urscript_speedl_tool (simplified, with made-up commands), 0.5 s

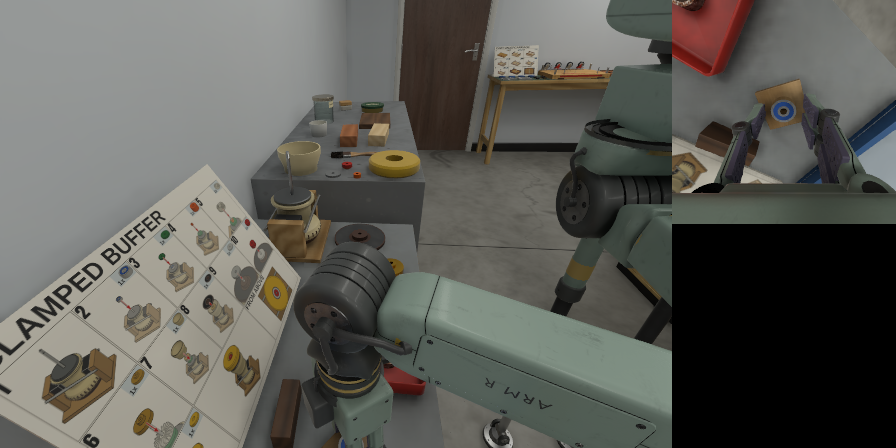R 2 438 198, 0 100 0, 45 0 -89, 48. Camera 470, -2 52 85, 100 4 0

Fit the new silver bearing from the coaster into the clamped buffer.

speedl(in_tool([0.000, 0.000, 0.001, 0.00, 0.00, 0.00]), a=5)
rq_move(254)
